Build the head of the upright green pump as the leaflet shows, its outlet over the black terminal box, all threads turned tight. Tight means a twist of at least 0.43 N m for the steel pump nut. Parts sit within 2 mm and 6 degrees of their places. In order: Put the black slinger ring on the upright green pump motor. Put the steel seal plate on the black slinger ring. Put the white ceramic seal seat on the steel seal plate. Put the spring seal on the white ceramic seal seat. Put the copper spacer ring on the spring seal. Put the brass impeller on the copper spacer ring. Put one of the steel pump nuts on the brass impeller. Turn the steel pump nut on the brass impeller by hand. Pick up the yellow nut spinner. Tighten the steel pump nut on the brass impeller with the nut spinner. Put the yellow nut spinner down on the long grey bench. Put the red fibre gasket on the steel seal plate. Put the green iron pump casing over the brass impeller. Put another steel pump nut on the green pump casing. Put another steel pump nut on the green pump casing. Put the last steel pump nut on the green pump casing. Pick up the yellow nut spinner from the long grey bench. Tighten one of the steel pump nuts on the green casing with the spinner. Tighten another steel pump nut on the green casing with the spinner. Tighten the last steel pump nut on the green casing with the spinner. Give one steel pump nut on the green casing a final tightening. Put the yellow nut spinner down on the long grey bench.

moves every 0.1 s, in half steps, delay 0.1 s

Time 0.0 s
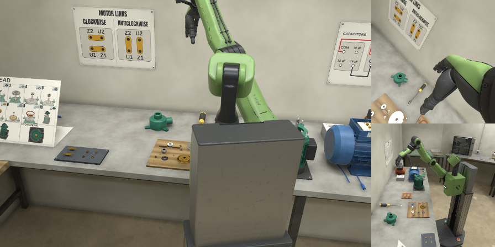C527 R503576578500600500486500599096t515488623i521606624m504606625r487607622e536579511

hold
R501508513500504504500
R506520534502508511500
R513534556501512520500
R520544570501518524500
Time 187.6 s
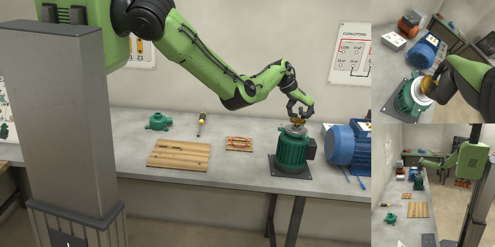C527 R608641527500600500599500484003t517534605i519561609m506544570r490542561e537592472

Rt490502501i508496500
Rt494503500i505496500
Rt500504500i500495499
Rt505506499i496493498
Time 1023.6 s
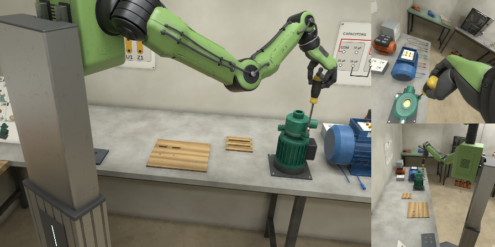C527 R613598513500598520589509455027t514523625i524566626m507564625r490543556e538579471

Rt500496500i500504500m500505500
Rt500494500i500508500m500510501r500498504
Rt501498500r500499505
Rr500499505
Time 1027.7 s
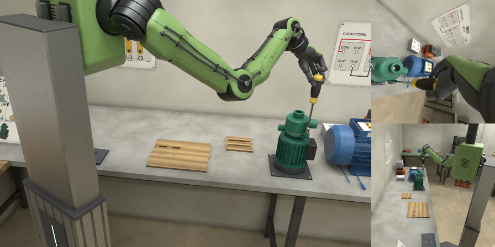C527 R612598515536583457569507572030t515523625i524568626m507569626r490540566e534586471

Rm500494499
Rt500508498i499495498m500498498
Rt501517497i499491498m499496498r500500497
Ri499492498m499497498
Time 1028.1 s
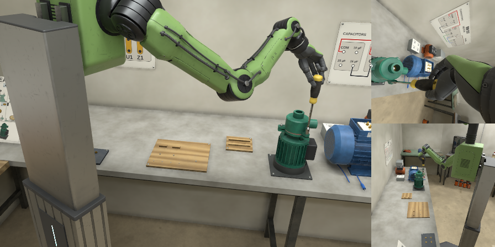C527 R612598515536583457570507572029t515521625i524566626m507565626r490540566e534586471

Rt501516496i499491498m500495498r500500497
Rm500494498r500500497
hold
Rr500500497
R498500499502502501500r500501497
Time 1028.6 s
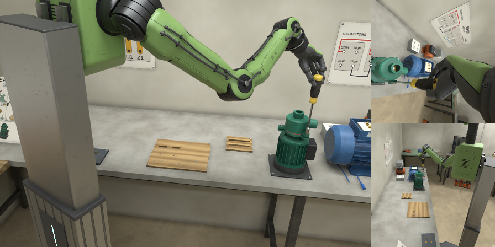C527 R612598515536583457570507572027t515524624i525566626m506565625r490540561e534586471

R501498498507510505500
R503498497515526512500r500501498
R506498496526548523500
R507496494537568527500t502515496r500501498
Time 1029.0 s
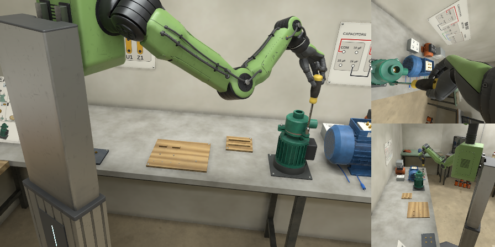C527 R612598515529586458575506566027t514524624i525566626m506565625r490541558e534584472

R507496492543578523500
R507498492541578516500
R503498493533564508500
R500498496522546504500
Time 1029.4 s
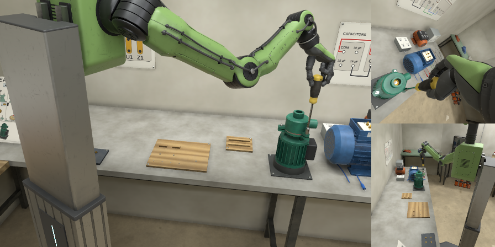C527 R613598515497598478597508522026t514524624i525566626m506565625r490542556e538577476

R501498498513524501500t503515497i498490497m500496499r500501500
hold
R499498502500500500500
hold
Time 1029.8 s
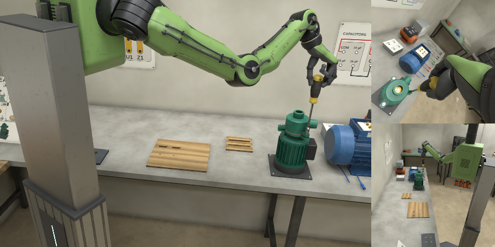C527 R613598514492599490600508501026t514524624i524566626m506565625r490543556e539576475

R499500502502502501500
R499500502506512500500
R498498499513526499500
R500498496523546496500
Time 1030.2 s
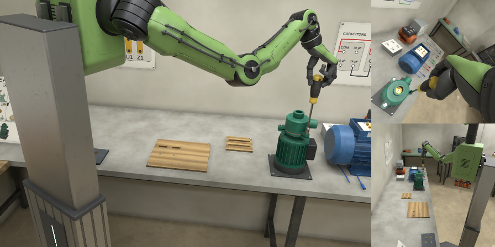C527 R613598514491600495599508493026t515524624i524566626m506565625r490543556e539576475

R498500495533560493500
R496500494537564488500
R494500493539562483500
R492502493542558475500
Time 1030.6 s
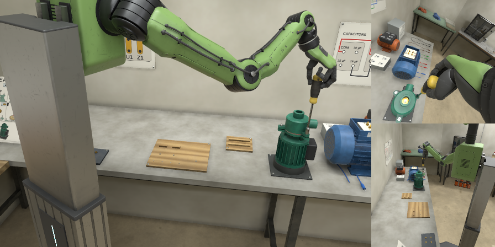C527 R612598514500598518590508458026t515525624i524566626m506565625r490543556e538579472

R491502495544550470500
R491504496542536469500t503515496i498489497
R494504498534520472500t504517496m500494499
R497502501519508484500t504519495i498487496m500493498
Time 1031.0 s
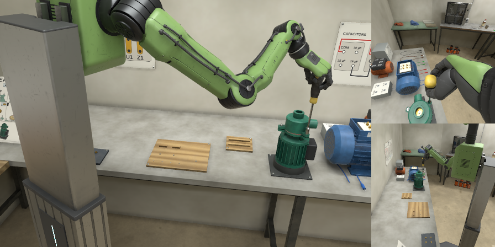C527 R612598513529586542575507434026t514525624i524565626m506565625r490543556e534587462

R499500502t504520495
Rt504518495i498488496m500494498
Rt503515497i498490497m500495499
hold
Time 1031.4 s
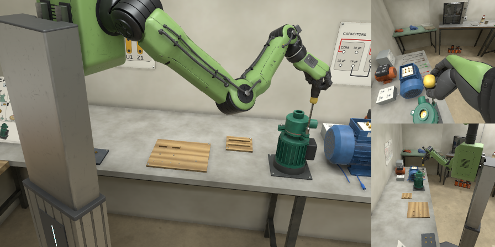C527 R612598513534583545574507433026t515525624i525565626m506565625r490543556e532589457

Rt503513497i498491497m500496499
Rt501506499i499496499m500498500
R499500502t500500499i500501500m500501500
Rt500498500i500502500m500502500
Rt500497500i500503500m500503500
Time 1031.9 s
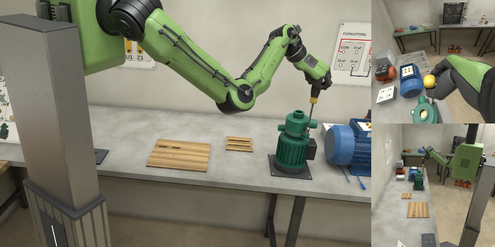C527 R612598513533583545574507433027t514523624i524566626m506566625r490543556e532589458

Rt500497500i500504500m500504500
Rt501495500i500508500m500507500r500499503
Rt501497500r500499505
Rr500499505
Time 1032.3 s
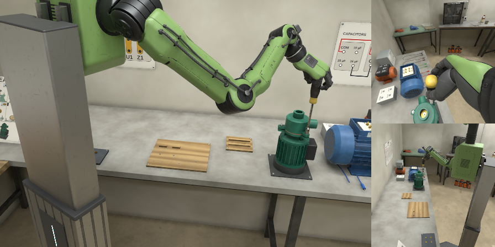C527 R612598513534582546574507433036t514520624i524571626m506571625r490543557e532589458

Ri499501499r500499505
Rm500501500r500499505
Rt500501500r500499504
hold
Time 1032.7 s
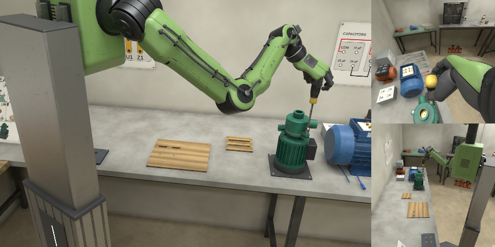C527 R612598513534582546574507433042t515518624i523575625m506575625r490541565e532590458

hold
R500498500497500503500
R502498501490496509500i500499500
R505496504480490518500
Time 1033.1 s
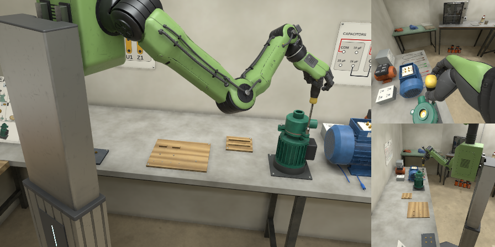C527 R612598513532584544574507433041t515519624i523575625m506575625r490541566e533589458

R506496507471480525500
R507494509461462530500
R509496510452444531500
R507496509451428526500
